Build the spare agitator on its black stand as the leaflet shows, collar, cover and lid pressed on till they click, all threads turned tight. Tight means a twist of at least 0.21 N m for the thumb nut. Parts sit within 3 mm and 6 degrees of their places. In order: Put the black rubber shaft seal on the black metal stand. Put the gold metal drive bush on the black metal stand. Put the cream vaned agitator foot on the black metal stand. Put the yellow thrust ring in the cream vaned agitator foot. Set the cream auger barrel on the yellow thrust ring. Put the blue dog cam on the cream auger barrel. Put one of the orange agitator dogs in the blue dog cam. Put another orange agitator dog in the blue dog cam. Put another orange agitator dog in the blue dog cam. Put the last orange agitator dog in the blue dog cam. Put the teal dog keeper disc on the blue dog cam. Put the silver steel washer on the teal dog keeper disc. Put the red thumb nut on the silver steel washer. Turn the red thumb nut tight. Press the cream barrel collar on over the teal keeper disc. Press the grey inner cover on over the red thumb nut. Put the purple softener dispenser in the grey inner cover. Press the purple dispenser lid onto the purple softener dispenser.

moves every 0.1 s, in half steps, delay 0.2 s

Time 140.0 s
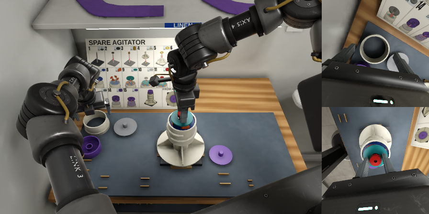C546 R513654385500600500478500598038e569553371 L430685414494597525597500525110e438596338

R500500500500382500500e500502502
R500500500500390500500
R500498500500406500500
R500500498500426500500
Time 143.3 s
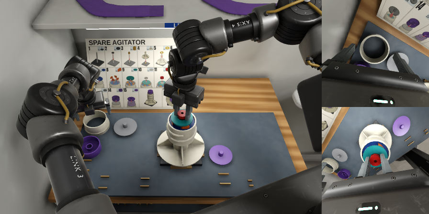C546 R514654385500600500579500439029e573567380 L430685414494597525597500525110e438596338

R498500500500624500500e497494495
R498500500500622500500e498502500
R498500500500618500500e496498497
R498500500500610500500
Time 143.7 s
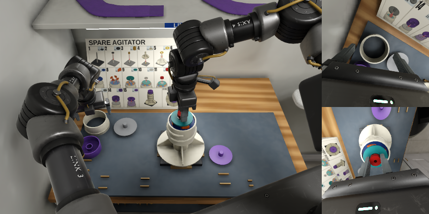C546 R514654385500600500506500400029e573566380 L430685414494597525597500525110e438596338

R498500500500596500500
R498500500500576500500
R498500500500544500500
R498500500500518500500
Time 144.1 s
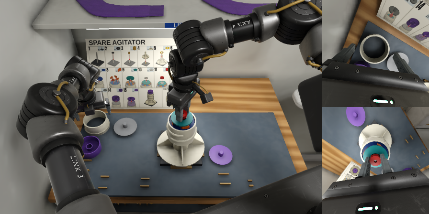C546 R514654385500600500431500427029e573568381 L430685414494597525597500525110e438596338

hold
hold
R498500502500500500510
hold
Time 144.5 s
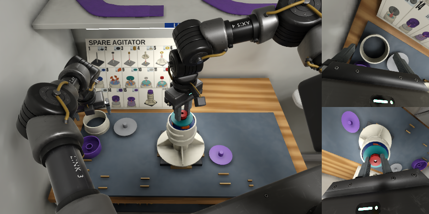C546 R514654385500600500422500438029e573569381 L430685414494597525597500525110e438596338

R500500500
hold
R502498498500492500500
R500500500500464500500e497486493
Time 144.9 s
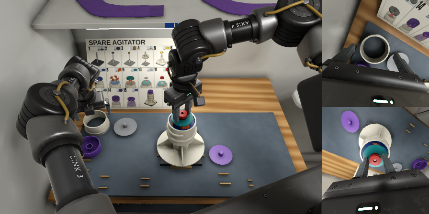C546 R513654385500600500422500438039e573569381 L430685414494597525597500525110e438596338

R500500500500432500500
R500500500500402500500
R500500498500386500500
R500498500500378500500e494470482
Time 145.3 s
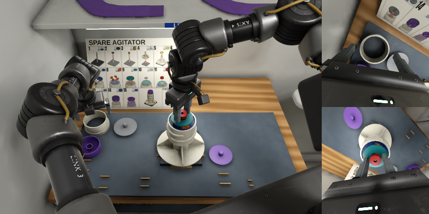C546 R513654385500600500444500417039e573566380 L430685414494597525597500525110e438596338

R500498500500376500500
R500498500500376500500
R500500498500376500500
R500500500500376500500e492472480
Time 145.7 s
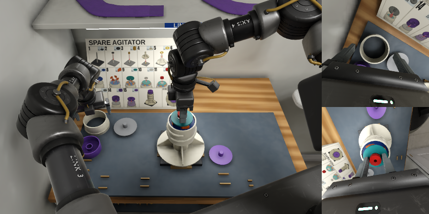C546 R513654385500600500524500403039e572561377 L430685414494597525597500525110e438596338

R500500500500376500500
R500498500502376500500
R500500500500378500500e490474478
R502500500500378500500e495484485
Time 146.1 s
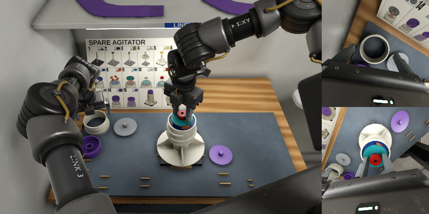C546 R513654385500600500589499455039e570556373 L430685414494597525597500525110e438596338

R502500500500376500500
R500500500500376500500e502498498
R500498500500378500500e502502502
R500500500500378500500
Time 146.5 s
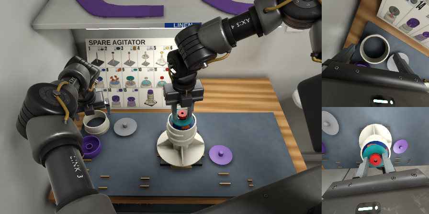C546 R514654385500600500596500526039e569554371 L430685414494597525597500525110e438596338

R500500500500376500500e502500500
R500500500500376500500e501502504
R500500500500376500500e503502505
R502500500500376500500e502500500
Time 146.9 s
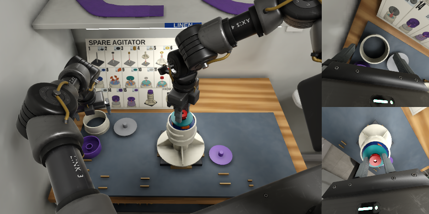C546 R513654385500600500535500594039e569554371 L430685414494597525597500525110e438596338

R500500498498374500500e500500500
R500498500498376500500e500500500
R500500500500378500500e500500500
R500500500500384500500e500498498
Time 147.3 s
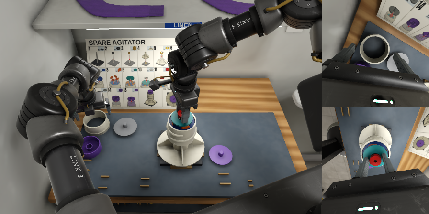C546 R514654385500600500462500592039e569554371 L430685414494597525597500525110e438596338

R500500500500392500500
R500500500500406500500
R500500498500424500500
R500498500500456500500
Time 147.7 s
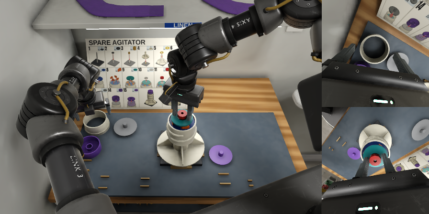C546 R514654385500600500404500529039e568552369 L430685414494597525597500525110e438596338

R500500500500482500480
R500500500
hold
hold
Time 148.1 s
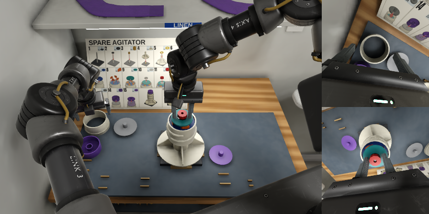C546 R513654385500600500400500502039e567551368 L430685414494597525597500525110e438596338

hold
hold
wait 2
R500498500500534500500
R500498500500572500500
